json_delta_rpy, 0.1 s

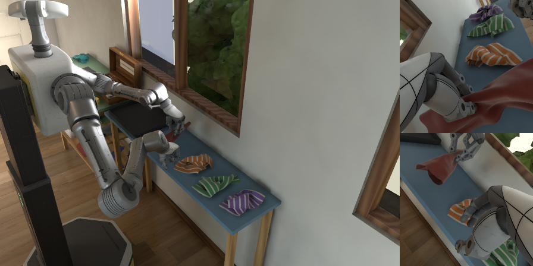R 414 -292 102, 3 2 -100, 93 37 3, 34, tips 15 26 134, 26 75 136, 7 76 135, -11 44 71. L 582 -106 104, 1 -2 -100, -44 90 -2, 3, tips 16 -33 135, 25 -51 135, 6 -53 135, -11 -47 60. Base. Camera -284 -1373 1137, 52 65 -56, 79 -61 3

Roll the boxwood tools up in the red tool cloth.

{"left": {"position": {"x": 1.1, "y": -3.3, "z": 0.0}, "rotation": {"roll": 0.1, "pitch": -0.2, "yaw": -2.6}, "grip": 0.00}}
